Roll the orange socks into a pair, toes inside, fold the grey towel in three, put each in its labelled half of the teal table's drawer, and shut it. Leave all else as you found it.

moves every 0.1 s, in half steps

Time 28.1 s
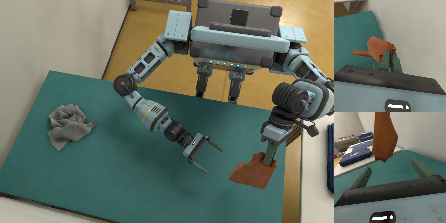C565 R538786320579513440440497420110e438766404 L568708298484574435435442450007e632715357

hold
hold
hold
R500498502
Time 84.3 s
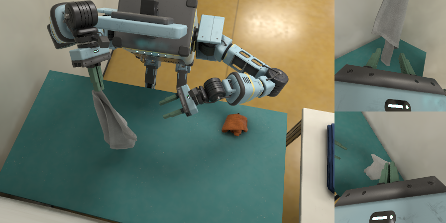C565 R439675346509571430451443435003e392691419 L482736358407526474473500596050e601750396

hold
R500500500498484500500 L502498481500512500500
R500500500498468500500 L504496462500522498500
R498500498500462500500 L503494454500528500500
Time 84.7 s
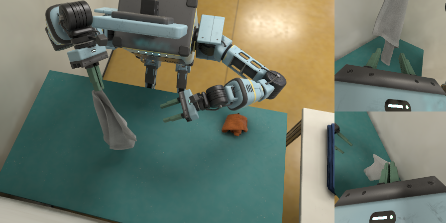C565 R439675346519571432461442429003e390693418 L483736353405527484483500599050e599752394

R500500498500462500500 L503494456500528500500
R500498500500462500500 L505494456498528500500
R500498502500462498500 L507492456498528500500
R500500500500462498500 L507494456500528500500
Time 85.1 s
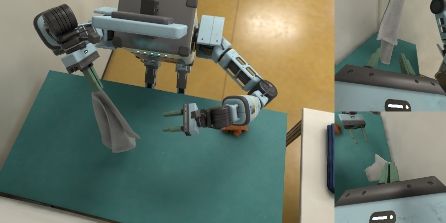C565 R439675346535571439479443421003e388696416 L484735344403526502502500600050e590757386

R498500500498464500500 L506494460500526500500e451496463
R500500500500476500500 L503496475500516500500
R500498502500492500500
hold
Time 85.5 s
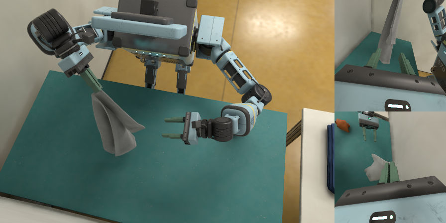C565 R439675346545571446493442419003e388698415 L485734339404526514515500599050e583757381

hold
hold
hold
hold
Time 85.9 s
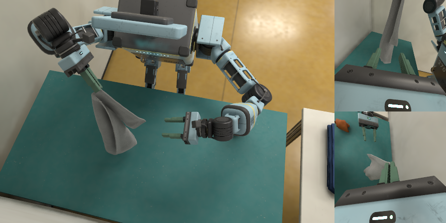C565 R439675346545571446492442419003e388698415 L485734339404526514514500599050e583757381

hold
hold
hold
hold
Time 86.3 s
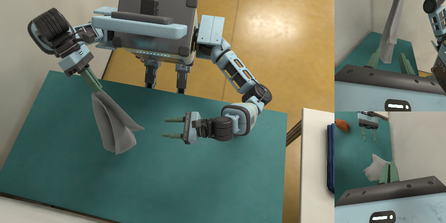C565 R439675346545571446492442419003e388698415 L485734339404526514514500599050e583757381

hold
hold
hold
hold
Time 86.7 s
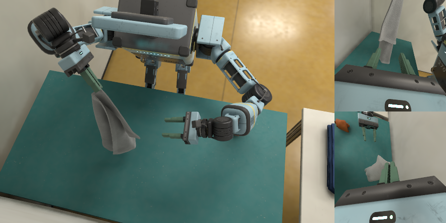C565 R439675346545571446492442419003e388698415 L485734339404526514514500599050e583757381

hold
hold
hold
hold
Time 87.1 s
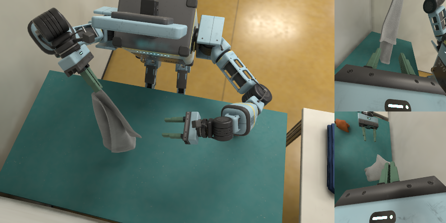C565 R439675346545571446492442419003e388698415 L485734339404526514514500599050e583757381

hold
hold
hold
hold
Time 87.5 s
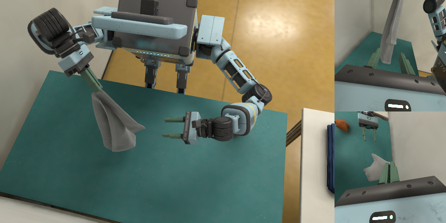C565 R439675346545571446492442419003e388698415 L485734339404526514514500599050e583757381

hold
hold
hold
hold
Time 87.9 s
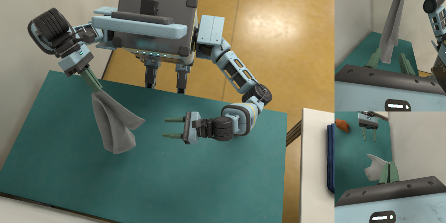C565 R439675346545571446492442419003e388698415 L485734339404526514514500599050e583757381

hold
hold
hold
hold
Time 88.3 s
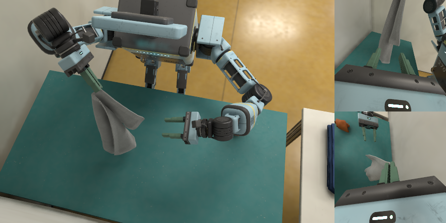C565 R439675346545571446492442419003e388698415 L485734339404526514514500599050e583757381

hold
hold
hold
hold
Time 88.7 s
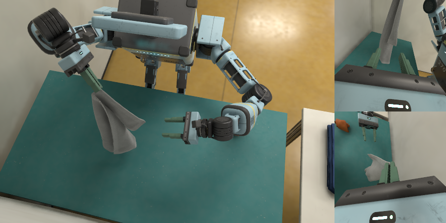C565 R439675346545571446492442419003e388698415 L485734339404526514514500599050e583757381

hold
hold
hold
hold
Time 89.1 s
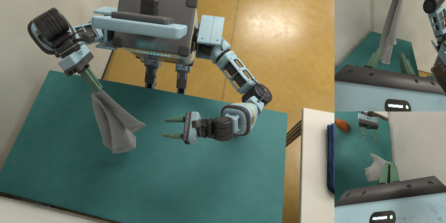C565 R439675346545571446492442419003e388698415 L485734339404526514514500599050e583757381

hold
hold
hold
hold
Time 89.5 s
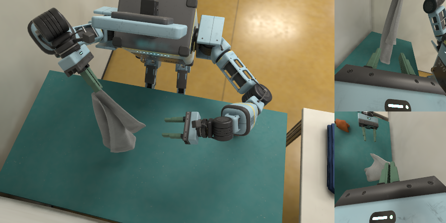C565 R439675346545571446492442419003e388698415 L485734339404526514514500599050e583757381

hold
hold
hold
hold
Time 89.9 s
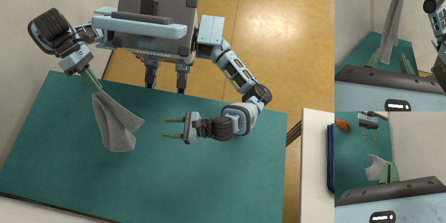C565 R439675346545571446492442419003e388698415 L485734339404526514514500599050e583757381

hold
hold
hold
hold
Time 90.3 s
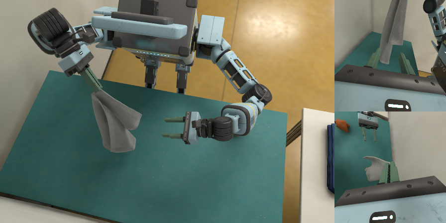C565 R439675346545571446492442419003e388698415 L485734339404526514514500599050e583757381

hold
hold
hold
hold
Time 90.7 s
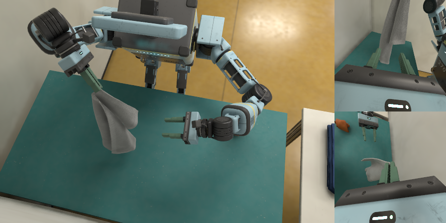C565 R439675346545571446492442419003e388698415 L485734339404526514514500599050e583757381

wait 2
R500500500500502500500 L499500504500498500500
R500500500500506500500 L498502509500496500500
R500500500500510502500 L497502515500490500500
R500500502500516502500 L496502521500486500500
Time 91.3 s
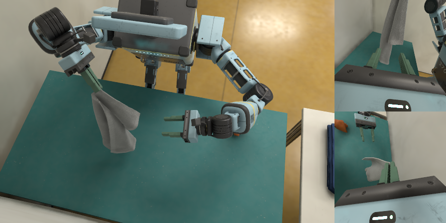C565 R439675346542571444489442419003e388697415 L484734341404526510510500599050e585757382

R502500502500522500500e494490509 L496502529500482500500
R500500500500526500500 L495504534500478500500
R498500500500530500500 L494504540500474500500
R500500500500534500500 L495506542500474500500
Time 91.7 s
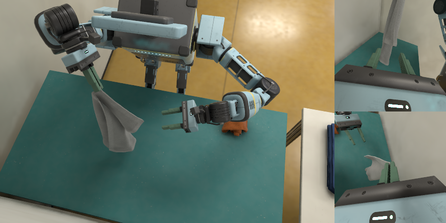C565 R439675346533571438477442422003e388695417 L483735346404526497497500600050e593755389

R502500500500536500500 L495504544500472500500
R500500500500536500500 L493504546500472500500
R500500500500534500500 L493504546500474500500
R500500500500532500500 L495504542500476500500
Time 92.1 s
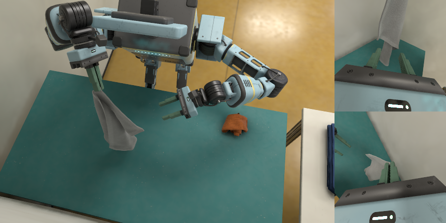C565 R439675346516571431457442430003e391692418 L482736356406526477476501597050e600750395

R500500500502528500500 L497504535500478502500
R500500500500524500500 L498504529502480502500
R500500500500518500500 L497502523502484500500
R500500500500514502500 L497500517500490500500
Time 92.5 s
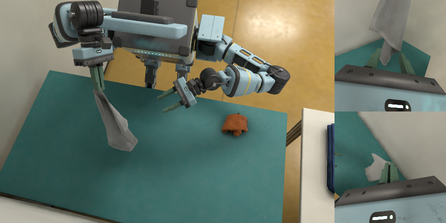C565 R439675346503571429445442440003e394690419 L481737364411526463461500592050e602747397

L498500509500494500500
hold
hold
hold
